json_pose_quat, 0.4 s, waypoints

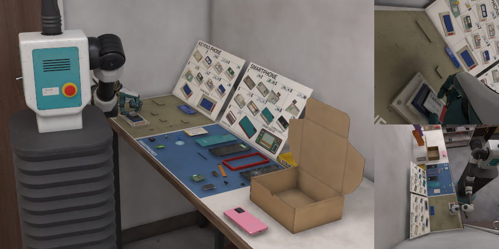R 519 -365 24, -23 -13 -96, 28 -96 6, 18, tips 17 24 107, 17 68 108, 6 45 63, -10 42 56, -22 42 51. Base. Camera -1837 130 956, 88 -28 -38, -30 -95 1
{"arm": {"position": [0.519, -0.365, 0.024], "rotation": [0.048, 0.981, 0.138, -0.126], "gripper": 0.018, "thumb": [0.017, 0.024, 0.107], "index": [0.017, 0.068, 0.108], "middle": [0.006, 0.045, 0.063], "ring": [-0.010, 0.042, 0.056], "little": [-0.022, 0.042, 0.051]}, "base": [0.000, 0.000, 0.000]}

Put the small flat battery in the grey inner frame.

{"arm": {"position": [0.521, -0.364, 0.021], "rotation": [0.021, 0.985, 0.140, -0.097], "gripper": 0.002, "thumb": [0.017, 0.028, 0.105], "index": [0.017, 0.064, 0.106], "ring": [-0.010, 0.041, 0.057], "little": [-0.021, 0.040, 0.052]}, "base": [0.000, 0.000, 0.001]}
